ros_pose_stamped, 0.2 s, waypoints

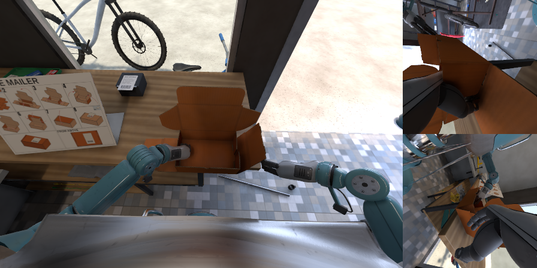R 322 -252 87, 55 4 -84, 6 99 9, 57, tips 15 11 125, 21 83 125, 4 82 126. L 419 97 17, 67 13 -74, -8 99 10, 0, tips 15 -36 124, 20 -48 125, 4 -50 125. Base. Head 1 57. Camera 122 1 593, 54 1 -84, 2 -100 0
right_pose: {position: {x: 0.3216, y: -0.2520, z: 0.0869}, orientation: {x: 0.043, y: 0.957, z: 0.036, w: 0.284}}
right_gripper: {position: 0.0565}
right_thumb: {thumb_x: 0.0153, thumb_y: 0.0108, thumb_z: 0.1246}
right_index: {index_x: 0.0208, index_y: 0.0826, index_z: 0.1252}
right_middle: {middle_x: 0.0043, middle_y: 0.0821, middle_z: 0.1257}
left_pose: {position: {x: 0.4186, y: 0.0973, z: 0.0175}, orientation: {x: -0.018, y: 0.932, z: 0.060, w: 0.358}}
left_gripper: {position: 0.0000}
left_thumb: {thumb_x: 0.0150, thumb_y: -0.0364, thumb_z: 0.1241}
left_index: {index_x: 0.0198, index_y: -0.0481, index_z: 0.1247}
left_middle: {middle_x: 0.0038, middle_y: -0.0499, middle_z: 0.1249}
base: {forward: 0.0000, left: 0.0000, turn_left: 0.000}
head: {pan: 0.025, tilt: 1.001}

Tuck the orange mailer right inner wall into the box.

right_pose: {position: {x: 0.3508, y: -0.2213, z: 0.1069}, orientation: {x: 0.008, y: 0.973, z: 0.128, w: 0.193}}
right_gripper: {position: 0.0567}
right_thumb: {thumb_x: 0.0154, thumb_y: 0.0107, thumb_z: 0.1244}
right_middle: {middle_x: 0.0034, middle_y: 0.0823, middle_z: 0.1249}
left_pose: {position: {x: 0.4193, y: 0.0993, z: 0.0121}, orientation: {x: -0.017, y: 0.932, z: 0.063, w: 0.356}}
left_thumb: {thumb_x: 0.0184, thumb_y: -0.0653, thumb_z: 0.1111}
left_index: {index_x: 0.0184, index_y: -0.0309, index_z: 0.1158}
left_middle: {middle_x: 0.0044, middle_y: -0.0437, middle_z: 0.1218}
base: {forward: 0.0003, left: 0.0003, turn_left: 0.000}
